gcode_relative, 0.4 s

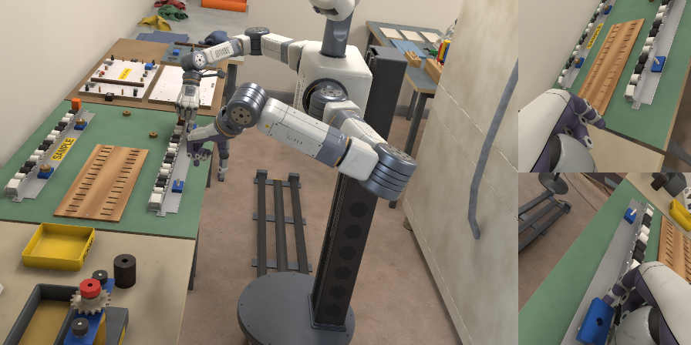R 462 -167 49, 0 0 -100, -2 100 0, 30, tips 15 16 124, 15 78 125, 6 45 63, -10 43 56, -22 42 51. L 359 441 225, 0 0 -100, -77 64 0, 41, tips 15 -8 125, 15 -86 126, 6 -43 75, -10 -41 66, -21 -39 59. Base. Camera 301 1512 813, -5 -88 -48, -99 -1 12

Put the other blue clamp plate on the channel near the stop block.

T1 G91 G1 X0.0 Y0.1 Z-6.1 A0.0 B0.2 C0.0 S15.0
T2 G91 G1 X0.0 Y0.0 Z0.0 A0.0 B0.0 C0.0 S41.7
